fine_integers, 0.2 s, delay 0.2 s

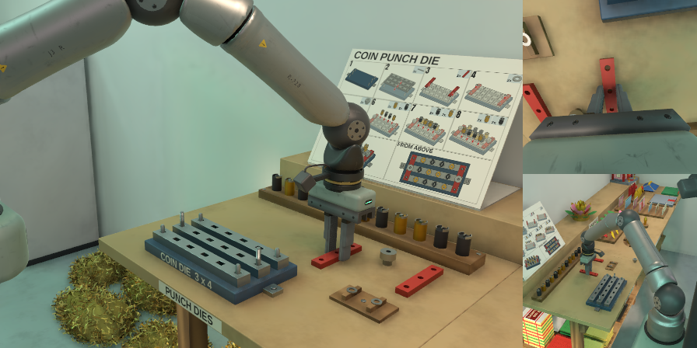R 552 -369 15, 0 1 -100, 4 100 1, 21. Base. Camera -116 -861 405, 67 69 -29, 72 -69 1
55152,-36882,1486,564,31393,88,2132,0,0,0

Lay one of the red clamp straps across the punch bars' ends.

54548,-36024,3865,567,31391,94,0,0,5,0
